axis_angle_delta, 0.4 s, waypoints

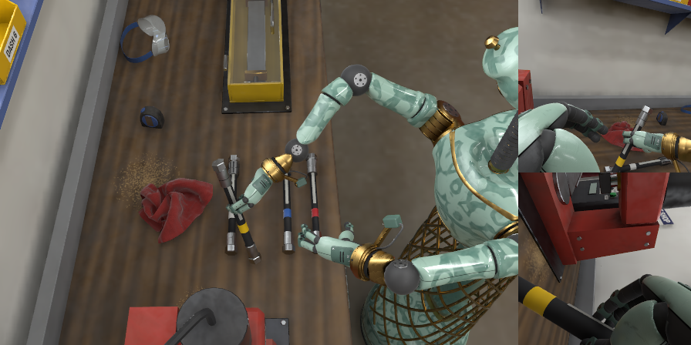R 598 -200 172, 64 -26 -72, 64 69 33, 15, tips 15 23 104, 19 51 106, 4 51 106. L 471 23 369, -22 -77 -60, -96 27 2, 70, tips 12 2 105, 18 -81 106, 4 -81 105. Camera 713 427 1282, -15 -52 -84, -94 34 -4

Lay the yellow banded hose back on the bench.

right position: -2.2 -6.5 -4.6; rotation: 0.79 0.25 -0.56 26.0; gripper: 0.0; thumb: 0.1 2.2 -0.7; index: -0.2 -1.6 -0.6; middle: 0.0 -0.7 -0.3
left position: 0.0 0.0 0.0; rotation: -1.00 -0.06 0.00 0.1; gripper: 7.0; thumb: 0.0 0.1 0.0; index: 0.0 0.0 0.0; middle: 0.0 0.0 0.0
